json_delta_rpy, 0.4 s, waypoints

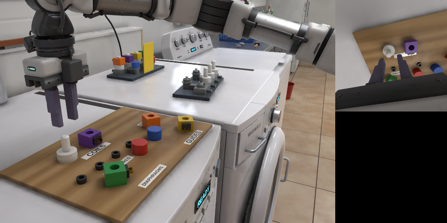R 765 329 98, -1 -1 -100, 2 -100 1, 30. Base. Camera 342 712 317, 43 -83 -36, -89 -46 0

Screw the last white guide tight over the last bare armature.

{"arm": {"position": {"x": -0.3, "y": 7.1, "z": -48.9}, "rotation": {"roll": 0.1, "pitch": -0.5, "yaw": 6.0}}, "base": {"forward": -0.1, "left": -0.1, "turn_left": 0.0}}
